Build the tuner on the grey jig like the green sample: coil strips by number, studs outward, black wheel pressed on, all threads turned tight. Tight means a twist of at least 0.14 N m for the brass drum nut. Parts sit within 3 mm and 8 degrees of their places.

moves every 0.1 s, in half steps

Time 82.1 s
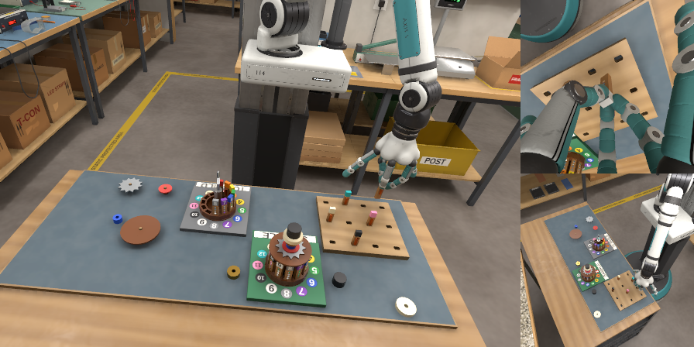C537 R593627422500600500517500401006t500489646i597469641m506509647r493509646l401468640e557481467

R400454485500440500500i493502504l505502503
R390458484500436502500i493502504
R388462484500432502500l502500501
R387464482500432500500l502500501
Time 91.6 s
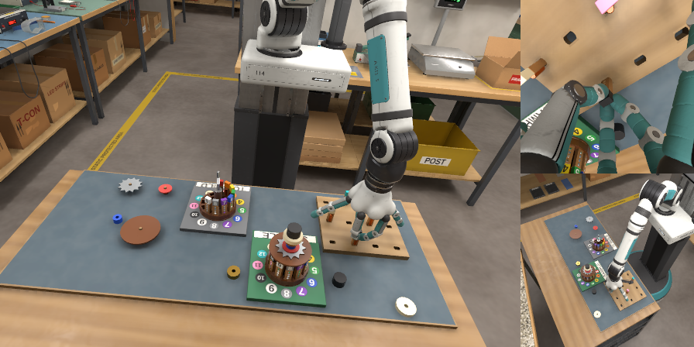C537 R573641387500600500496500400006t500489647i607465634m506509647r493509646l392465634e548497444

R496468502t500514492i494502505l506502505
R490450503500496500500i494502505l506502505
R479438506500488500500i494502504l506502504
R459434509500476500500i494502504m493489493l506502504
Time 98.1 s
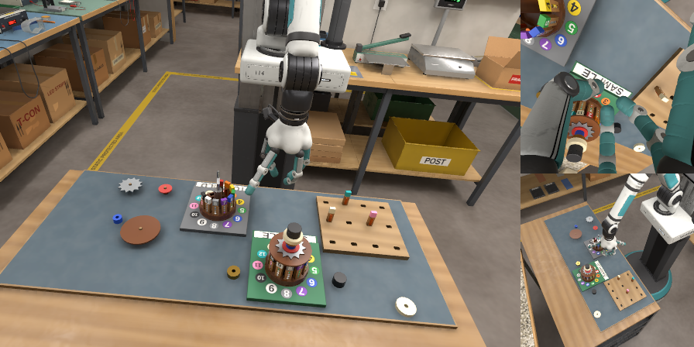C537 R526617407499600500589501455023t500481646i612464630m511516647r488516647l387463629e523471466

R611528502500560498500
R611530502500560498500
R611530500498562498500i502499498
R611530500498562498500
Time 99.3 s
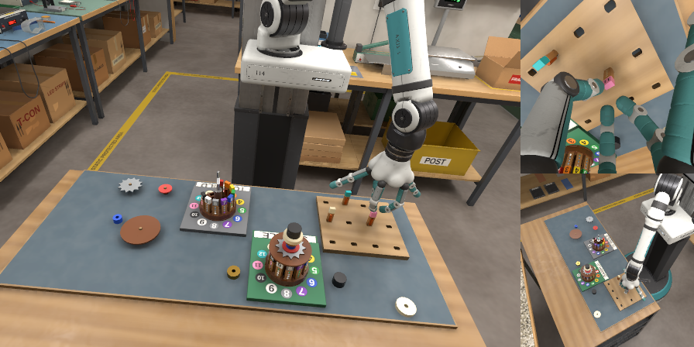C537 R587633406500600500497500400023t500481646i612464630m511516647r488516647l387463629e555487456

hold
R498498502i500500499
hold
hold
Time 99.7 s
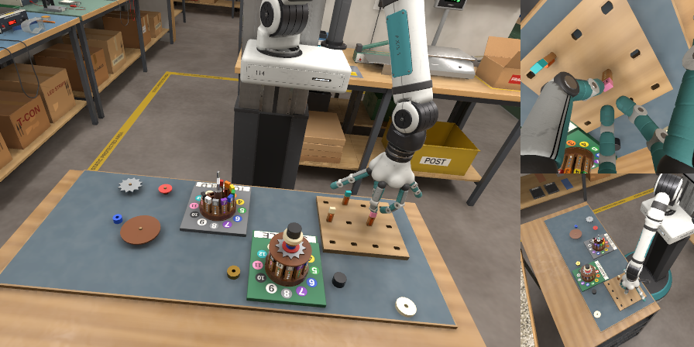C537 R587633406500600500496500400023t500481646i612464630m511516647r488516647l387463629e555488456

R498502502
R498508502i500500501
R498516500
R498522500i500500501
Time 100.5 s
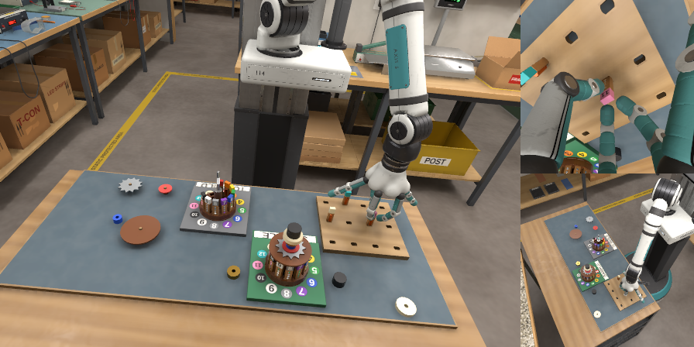C537 R587640406500600500497500400021t500481646i612464630m511516647r489515647l387463629e557492453

R498502502t500504500m497496500r503495499
Rt500505500m497495500r504495499
Rt500504500m497495500r504495500
Rt500505500m497495500
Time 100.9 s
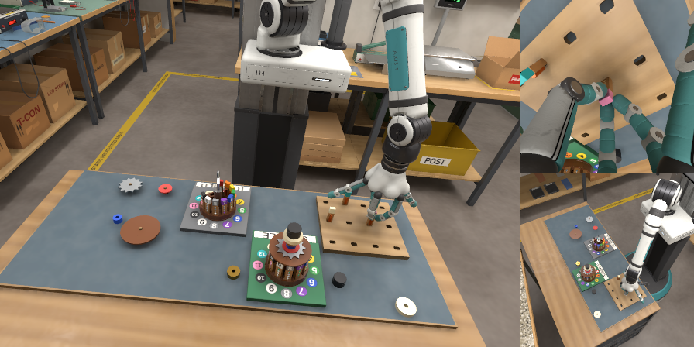C537 R587641406500600500497500400010t500486646i612464630m508511647r493510647l387463629e557493453

Rt500499500m496495500r501500500
Rt500503498m497497497r502497497
R498500502t500508495i499500501m495494495r505493495l503501502
Rt500514492i495501504m493491492r508490493l506502505
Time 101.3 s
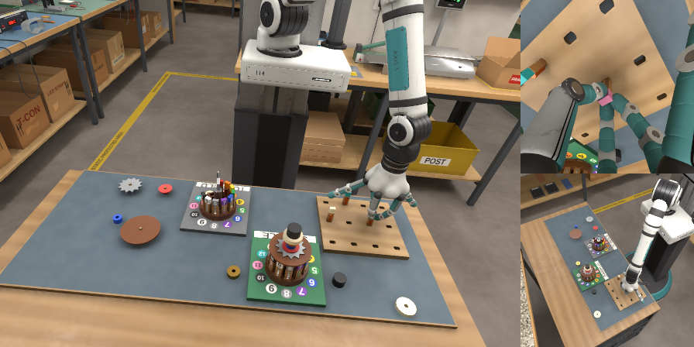C537 R587641406500600500497500400007t500487647i611464631m507509647r493508647l388463630e557493453

Ri493502506r508490493l506502505
R498484502i493502506m493491493l506502505
R496462502i494502505l506502505
R488446503500496500500i495502504l506502505
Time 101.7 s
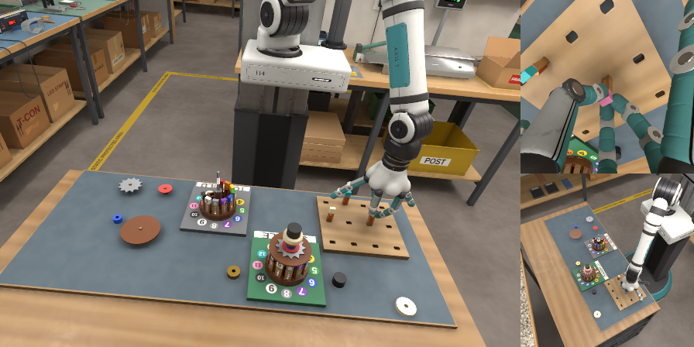C537 R587638406500600500497500400005t500488646i604466637m506508647r494508646l395466636e556490454

R474440503500490500500l506502504
R450440504500482500500i497501502l506502504
R424440504500472500500l506502504
R404442507500462500500l507502504
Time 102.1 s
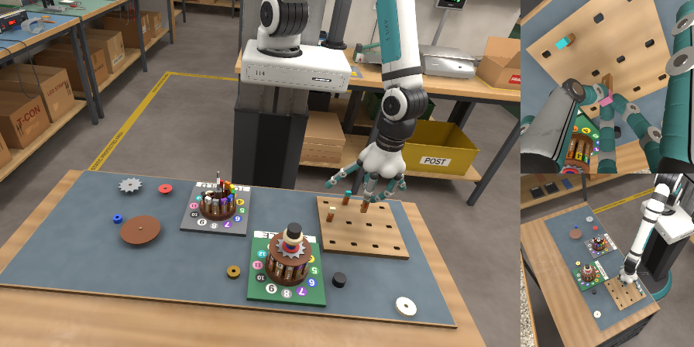C537 R577625406500600499510499401005t500488646i600468640m506508647r494508646l402468641e548481460

R392444508500458500500i498501501
R386446509500456502500
R384448509500454502500i497501502m493492494l503501501
R384450509500454502500i496501502l503501501
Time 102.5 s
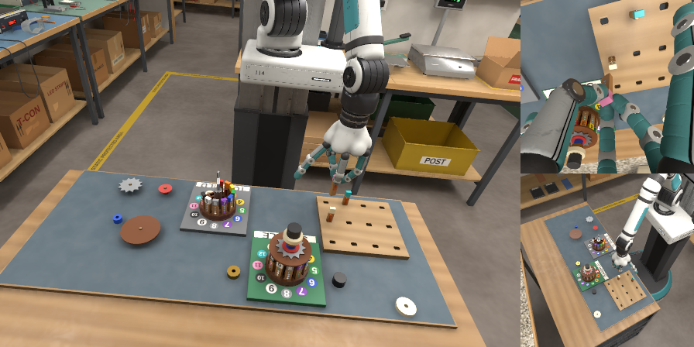C537 R554614408501600499542499409005t500488646i597469641m506508647r494508646l408470644e533471468

R384452509500454502500
R384454507500454502500r508490492l502501501
R384458507500456502500i498501501
R384460509500456502500i497501501
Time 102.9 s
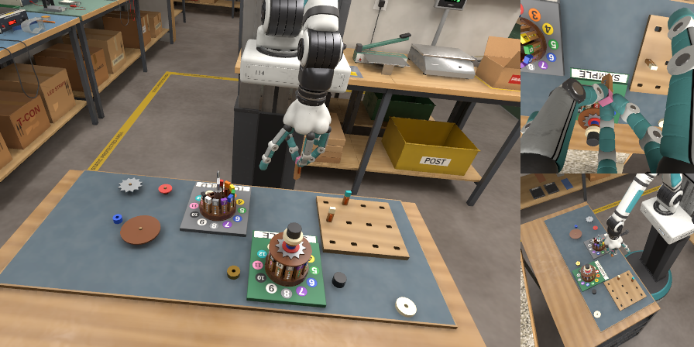C537 R529604409501600499569499428005t500488646i594470643m506508647r494508646l411471645e522465477

R384464509500454502500
R384470507500454502500i497501501
R382476507500454502500
R382482507500454502500
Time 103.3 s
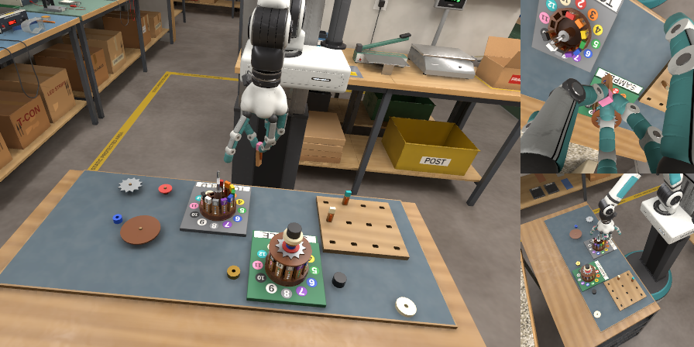C537 R505598411501600500589499455005t500488646i590471645m506508647r494508646l411471645e515463483

R384490507500454502500
R390504506500458502500
R398520507500462502500
R418538505500468502500
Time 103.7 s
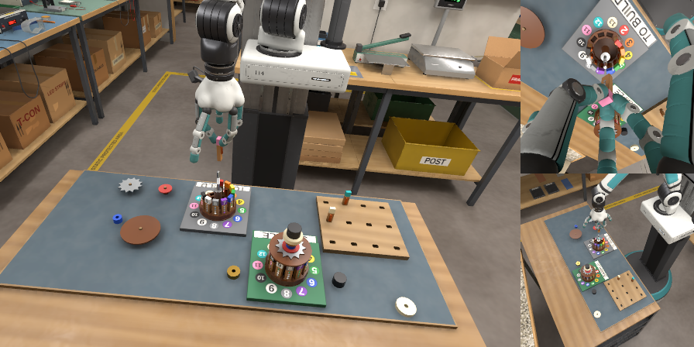C537 R482599412501600500599499485005t500488646i590471645m506508647r494508646l411471645e507465481

R444558504500478502500
R468578502498488504500i499500501m493493495
R486594502
R498596502
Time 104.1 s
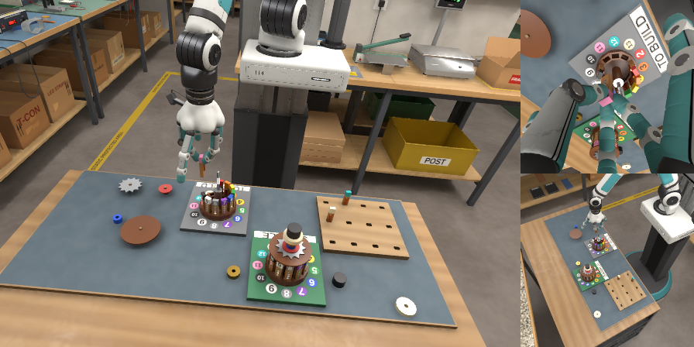C537 R474615413500600500600500496005t500488646i590471645m507508647r494508646l411471645e500471470

R500590502500500500500
R500572502
R500552502
R500530502
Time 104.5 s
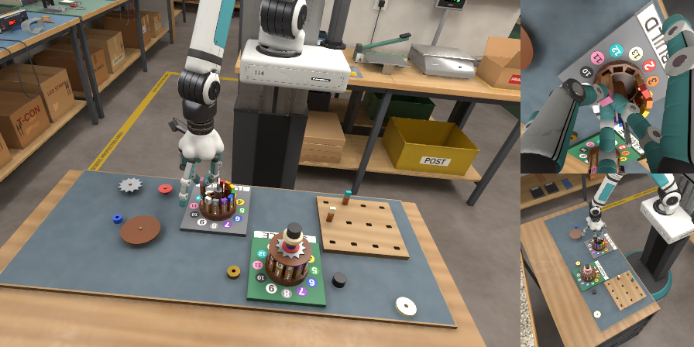C537 R474631413500600500600500496005t500488646i589471646m507508647r494508646l411471645e495480459

R500512502
hold
hold
hold
R500500502500496500500
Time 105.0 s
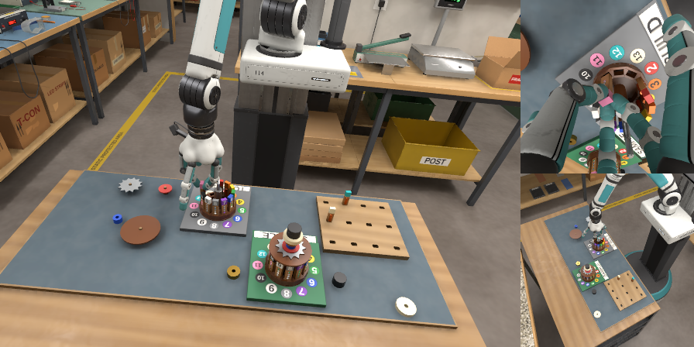C537 R474633413500600500600500496005t500488646i589471646m507508647r494508646l411471645e494481458

R502504500500494500500
R502506500
R500506502
R498504502
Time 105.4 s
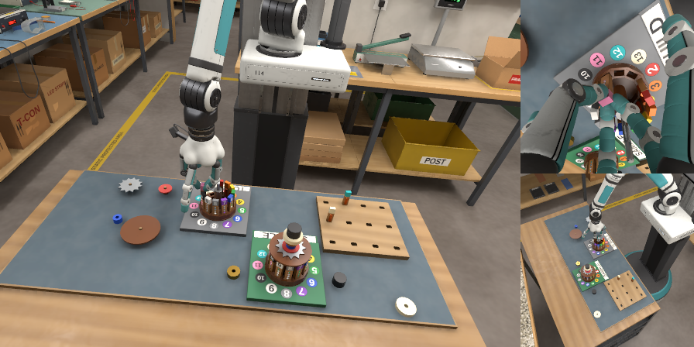C537 R474634412500600500600500499005t500488646i589471646m507508647r494508646l411471645e494482457

R498506502m493494495r509489492
R500506502
R500506502
R500506502
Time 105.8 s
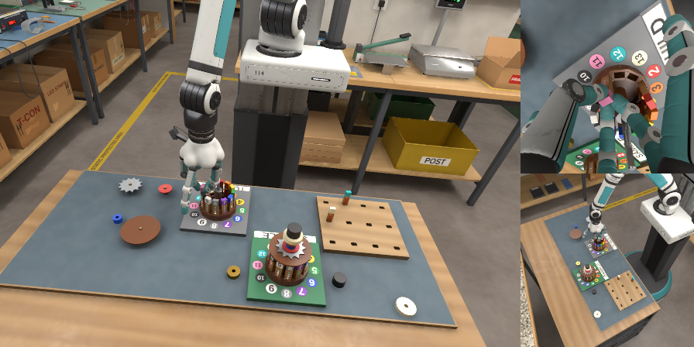C537 R474635412500600500600500499005t500488646i589471646m506509647r494508646l411471645e494483456

R500506502
R500506502
R500506502t501509495m495495497r506492494
R500504502t500503499m499499499r502498499
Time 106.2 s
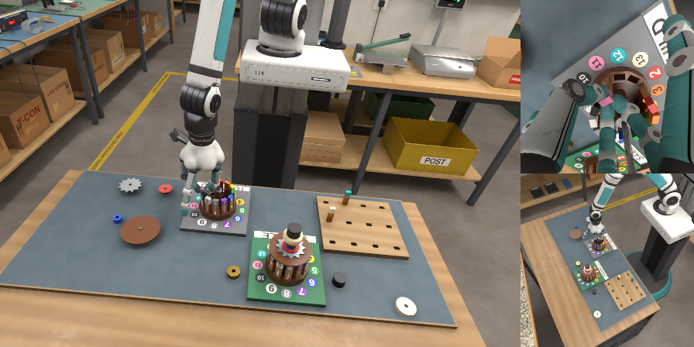C537 R474637412500600500600500499005t500488646i589471646m507509647r494508646l411471645e493484455

R500502502t500499500m500501500r500501500
hold
Rt500499500m500501500r499500500
Rt500499499m500501499r499500499
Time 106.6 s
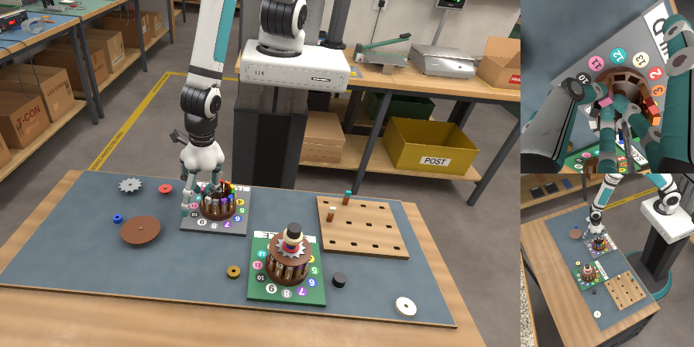C537 R474638412500600500600500499009t500486646i589471646m508510647r493510647l411471645e493484455

Rt500497499m502502499r498502499
Rt500493500i509497495m504506500r496506500l491497495
R498490502i513496492m504505500r496506500l487496492
R498466502t500497501i518494489l487496492
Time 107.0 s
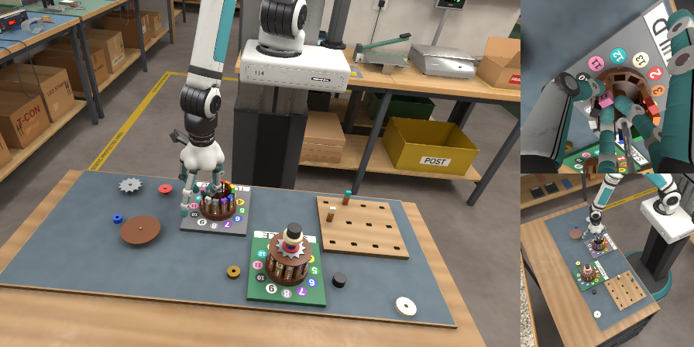C537 R474637412500600500600500499020t500480646i595469642m511514647r490513646l405469642e493484455

R500442502l488496492
R500422502i511497492l491497494
R502418502i507498494l492498494
R506422501500502500500l493498494
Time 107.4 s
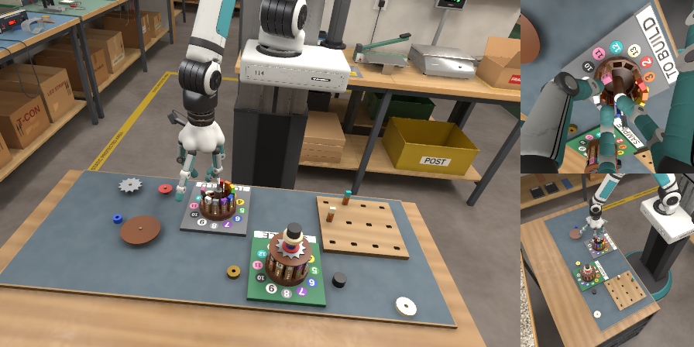C537 R474622413500600500600500499023t500480647i611464631m512516647r488516646l392465633e498475465

R519436504500508500500
R539456508500518500500i502499498
R564474511500530500500
R588488512500540500500
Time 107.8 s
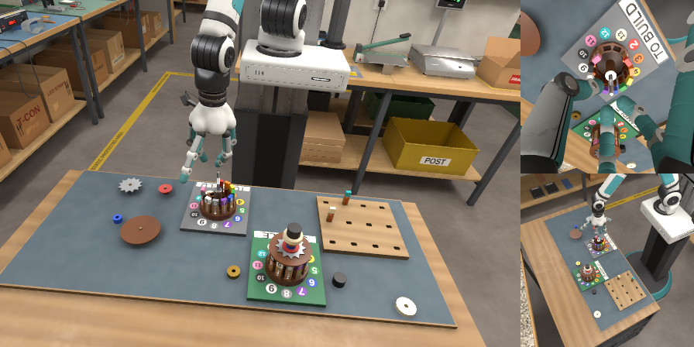C537 R480613413500600500599500489023t500480647i611464631m512516647r488516646l388464629e504469472

R604498515500546498500
R610508516500550498500
R611516518500552498500
R611522518500552498500
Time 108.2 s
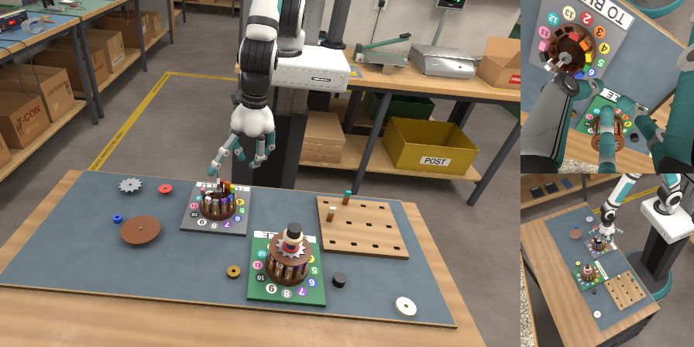C537 R505614416499600500587500451023t500480647i613463629m512516647r488516646l388464629e514467474

R610526516500552498500
R612530516500552498500
R613532518500552498500
R613532518500552498500
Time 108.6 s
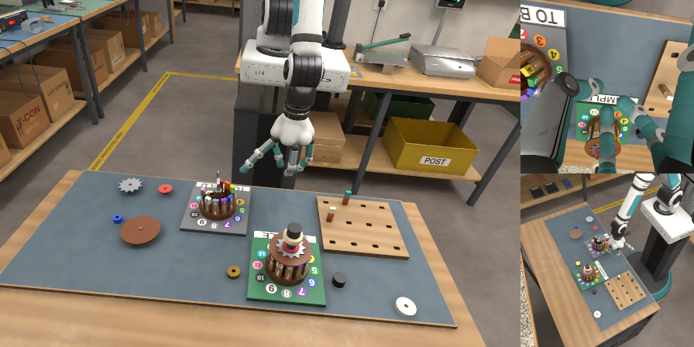C537 R530620419499600500562501422023t500480647i613463629m512516647r488516646l388464629e524469470

R610532516500552498500
R610532516500552496500
R611532518500550496500
R610528516500550498500
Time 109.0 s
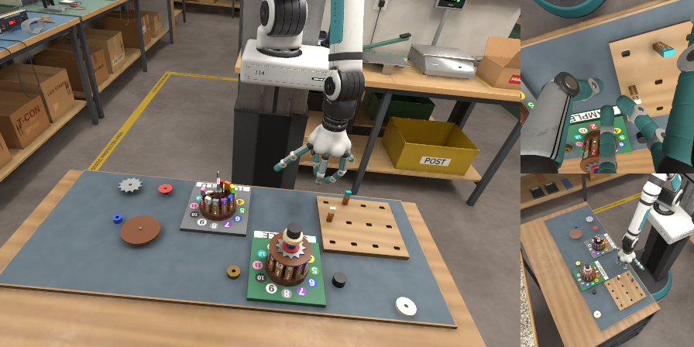C537 R554627423499600500529500404023t500480647i613463629m512516647r488516646l388464629e537473466

R600526515500546498500
R584520513500540498500
R559516509500530496500
R533510504500516496500
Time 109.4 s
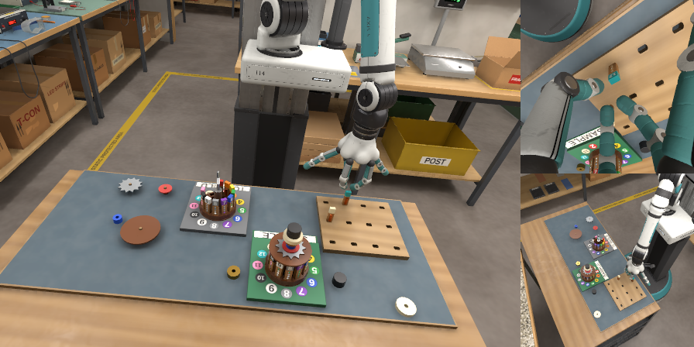C537 R572632425499600500499500400023t500480647i613463629m512516647r488516646l388464629e548478464

R514506502500506498500
hold
hold
hold
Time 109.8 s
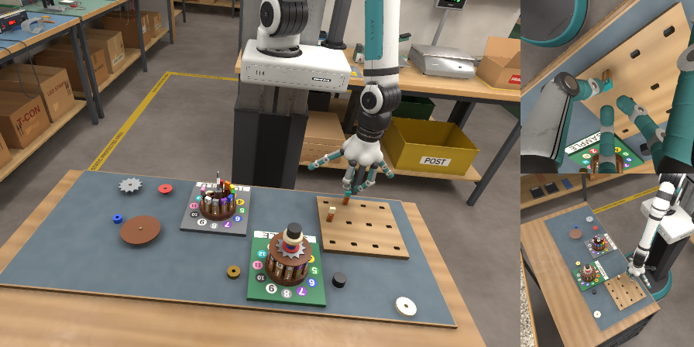C537 R574633425500600500497500400023t500480647i613463629m512516647r488516646l388464629e550479464

R498506502500502500500
R498514500
R500520500
R498522500
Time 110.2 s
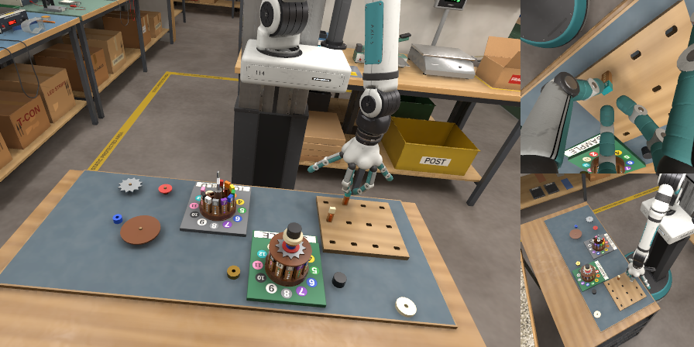C537 R574636425500600500496500400023t500480647i613463629m512516647r488516646l388464629e551481462

R498524502
R498524502t500502500m499499500r501499500
R498518502t500505500m497496500r503496500
R498508502t500505500
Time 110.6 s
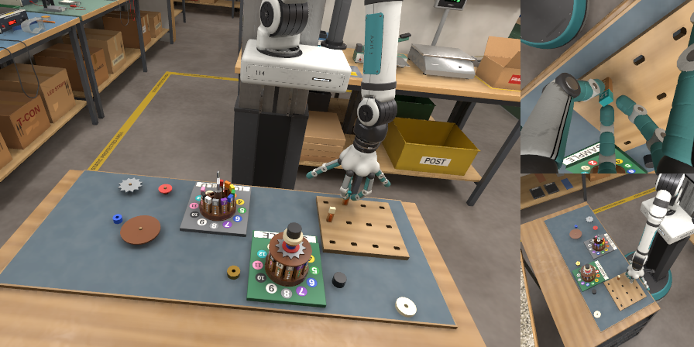C537 R574641425500600500496500400020t500482647i613463629m511515647r489515647l388464629e553484459

Rt500505500m496496500r503496500
Rt500505500m496496500r503496500
Rt500505500m496496500r503496500
Rt500506500m497495500r503496500
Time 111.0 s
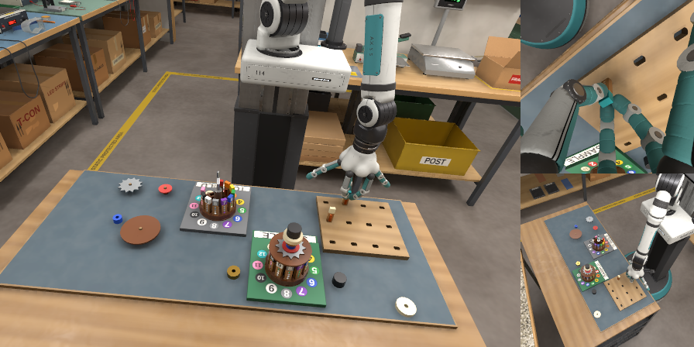C537 R574641425500600500496500400009t500488647i613463629m507511648r492511647l388464629e553485459

Rt500503498m498497498r502498498
Rt500507495i498501502m496494495r504494496l503501503
Rt500512492i495502504m493490492r507491493l505501504
Rt500514491i492503507m493490492r507490493l506502505
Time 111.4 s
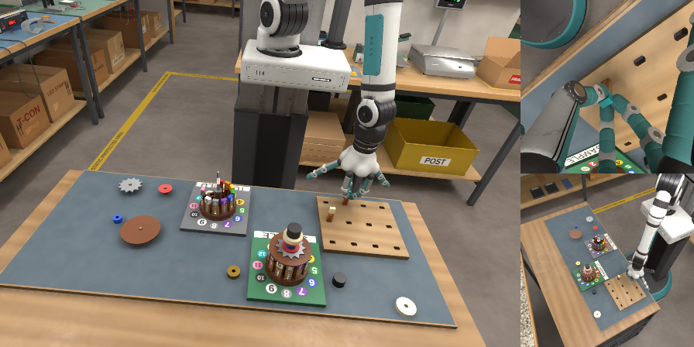C537 R574641425500600500496500400007t500489647i611464631m506509647r493509647l390464631e553485459

R498494502t500513492m493490493l506502505
R496476502i494502505l506502505
R494456501i494502505l506502505
R482442500500496500500i494502504l506502504
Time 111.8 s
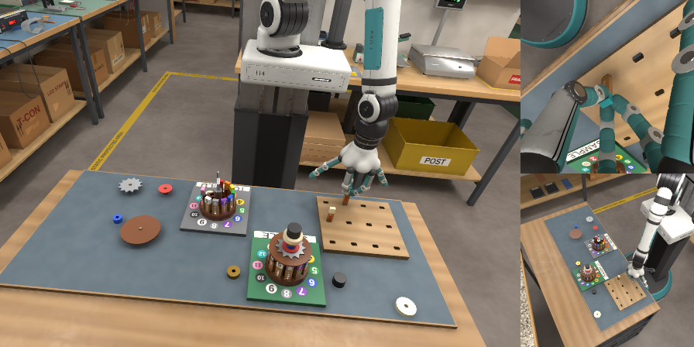C537 R574637425500600500496500400006t500489646i603467638m506509646r493509646l397466637e551481461

R466436500500490500500l506502504
R437434497500482500500l506502504
R413434496500474500500i496501502l507502504
R395436494500468500500i495502503l507502504
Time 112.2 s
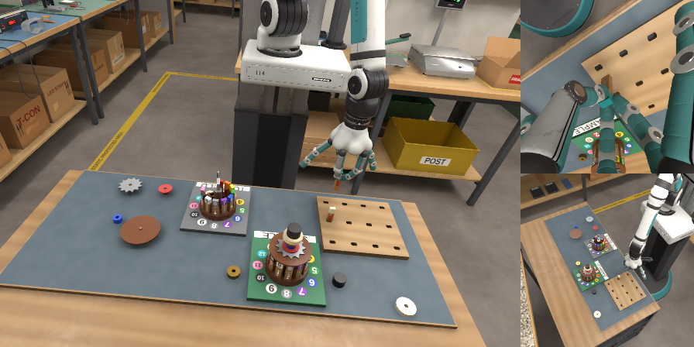C537 R562623424500600500509500400006t500489646i598468641m506509646r493509646l404469642e540472470

R384438493500464500500i494502503
R379440493500464502500i495502503l505502502
R378442491500464502500
R380446491500462502500i496501502
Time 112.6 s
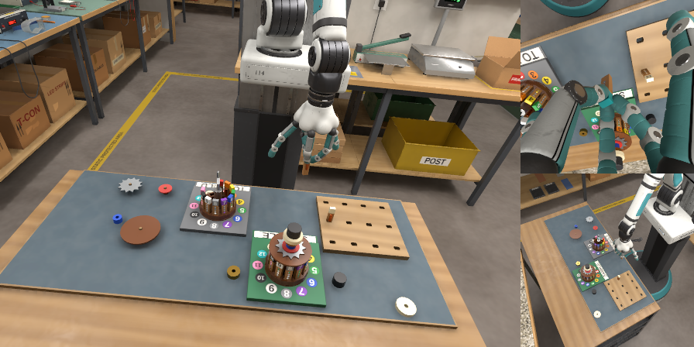C537 R537610422501600500534499406006t500489646i592470644m506509646r493509646l411471645e525464480

R381450493500462502500i498500501
R379456493500464502500
R378462491500464502500
R378472491500464502500
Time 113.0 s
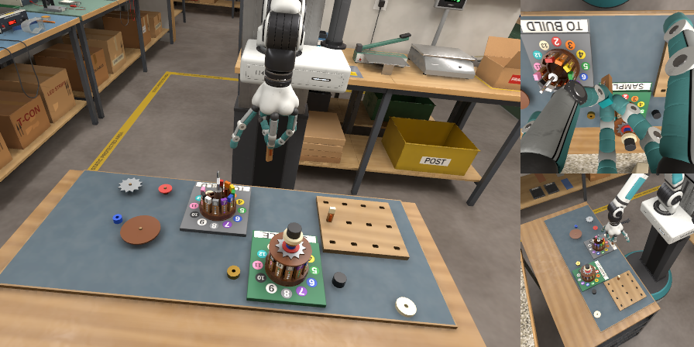C537 R512601420501600500558499419006t500489646i590470645m506509646r493509646l411471645e517462488

R378482491500464504500
R380498491500464504500
R386516491500464502500
R402540491500470502500
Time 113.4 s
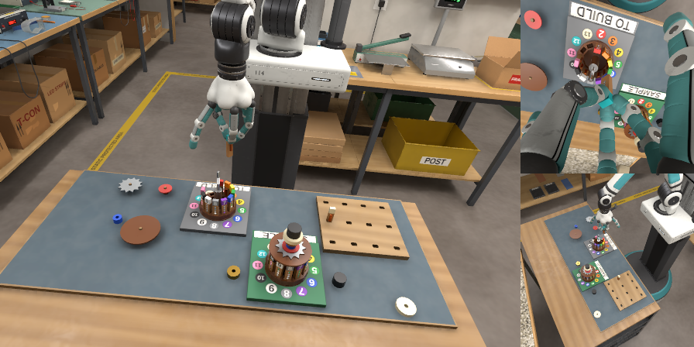C537 R487600418501600500578499437006t500489646i590470645m506509646r493509646l411471645e510463484

R423562495498478502500
R453584497498486502500
R476596499500492502500
R492596501
